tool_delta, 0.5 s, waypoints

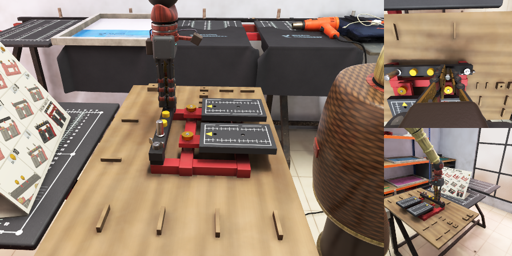R -69 357 789, 0 100 0, 4 0 100, 14. Camera 461, 0 50 87, 100 1 0

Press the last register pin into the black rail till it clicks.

R500500506500500500493
